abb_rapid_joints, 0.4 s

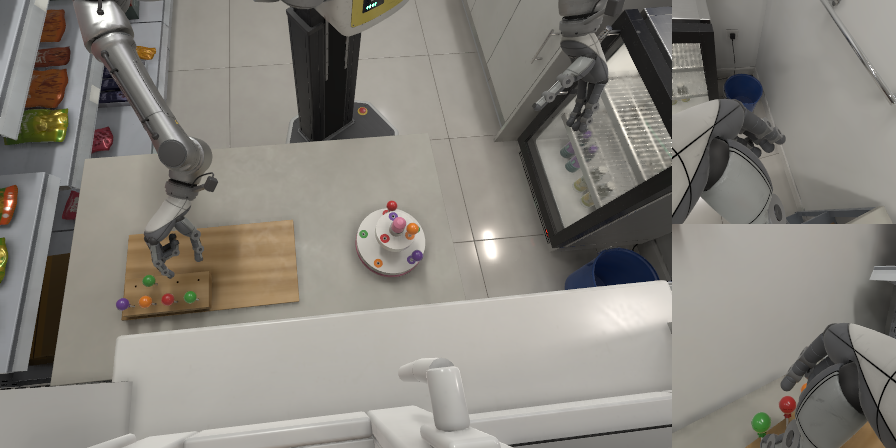R joints 98 131 -128 112 -164 46 -35, 370 -777 154, 62 -20 -75, -2 -97 24, 31, tips 13 18 134, 16 83 136, 6 47 80, -11 43 71. L joints 84 43 -50 99 -117 90 -40, 653 -11 340, 30 -69 -66, -60 -67 44, 104, tips 9 10 133, 25 -112 135, 6 -113 135, -11 -113 131. Torso joints 713. Base. Camera 728 -666 950, -27 24 -93, 63 78 2
T_ROB_R: MoveAbsJ [98.2,131.1,-128.0,112.0,-163.6,45.6,-35.4], vmax, fine, tool0;
T_ROB_R: g_MoveTo 30.7;
T_ROB_R: Set_thumb [13.3,18.3,133.9];
T_ROB_R: Set_index [16.3,83.4,135.6];
T_ROB_R: Set_middle [6.3,46.9,80.0];
T_ROB_R: Set_ring [-10.7,43.3,71.2];
T_ROB_L: MoveAbsJ [83.8,43.2,-50.4,99.4,-116.6,89.5,-39.9], vmax, fine, tool0;
T_ROB_L: g_MoveTo 103.7;
T_ROB_L: Set_thumb [8.8,9.9,133.1];
T_ROB_L: Set_index [24.9,-112.5,134.8];
T_ROB_L: Set_middle [6.5,-112.6,135.3];
T_ROB_L: Set_ring [-11.4,-113.2,131.3];
Set_torso [712.8];
Set_base [0.0,0.0,0.0];

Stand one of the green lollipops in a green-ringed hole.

T_ROB_R: MoveAbsJ [107.3,135.8,-137.2,96.6,-163.8,29.4,-44.8], vmax, fine, tool0;
T_ROB_R: g_MoveTo 30.6;
T_ROB_R: Set_thumb [12.9,18.9,133.9];
T_ROB_R: Set_middle [6.3,46.8,79.5];
T_ROB_R: Set_ring [-10.7,43.4,70.9];
T_ROB_L: MoveAbsJ [83.8,43.2,-50.4,99.3,-116.6,89.4,-39.9], vmax, fine, tool0;
Set_base [0.1,0.0,0.0];
